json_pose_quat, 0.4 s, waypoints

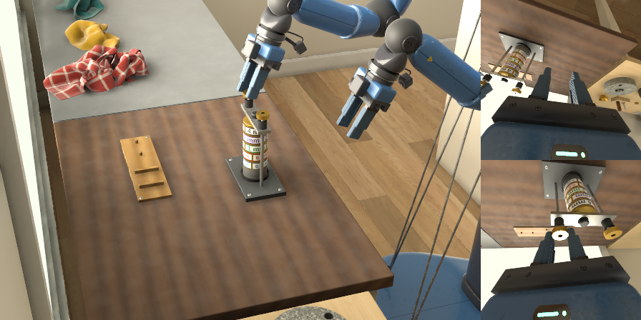R 663 -49 218, 41 11 -91, -26 97 0, 29. L 502 170 216, 44 -3 -90, -7 99 -7, 38. Base. Camera 1118 1408 1028, -24 -80 -55, -96 29 0
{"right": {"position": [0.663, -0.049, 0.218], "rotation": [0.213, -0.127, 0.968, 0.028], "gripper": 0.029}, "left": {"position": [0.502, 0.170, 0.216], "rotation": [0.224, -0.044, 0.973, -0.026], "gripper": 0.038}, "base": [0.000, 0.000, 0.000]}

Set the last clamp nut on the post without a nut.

{"right": {"position": [0.661, -0.049, 0.221], "rotation": [0.212, -0.127, 0.968, 0.029], "gripper": 0.039}, "left": {"position": [0.546, 0.139, 0.223], "rotation": [0.165, -0.363, 0.913, -0.083], "gripper": 0.046}}
